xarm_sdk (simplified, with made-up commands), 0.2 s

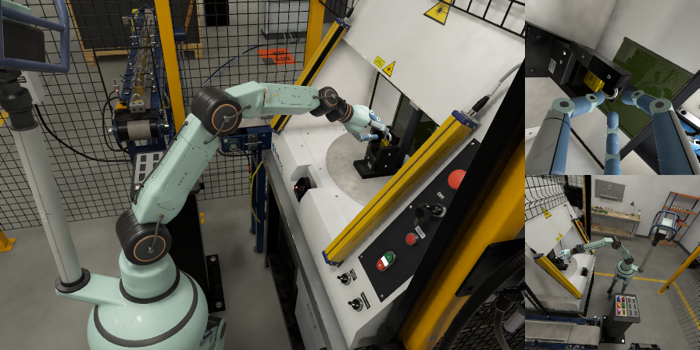R 480 -609 302, 35 -79 -51, 20 -47 86, 29, tips 0 -22 147, 20 12 147, -20 12 147. Base. Camera -564 -414 929, 75 14 -64, 20 -98 2
arm.set_servo_cartesian([479.9, -608.6, 301.9, 120.7, -0.4, 23.8])
arm.set_gripper_position(174)
arm.move_thumb(0.0, -22.0, 146.9)
arm.move_index(19.6, 12.0, 146.9)
arm.move_middle(-19.5, 11.6, 146.7)
base.move(0.0, 0.0, 0.0)

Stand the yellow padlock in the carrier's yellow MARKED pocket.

arm.set_servo_cartesian([491.3, -634.7, 298.0, 120.1, -0.4, 23.7])
arm.set_gripper_position(165)
arm.move_index(18.8, 10.6, 146.9)
arm.move_middle(-18.9, 10.7, 146.7)
base.move(0.1, -0.1, 0.0)
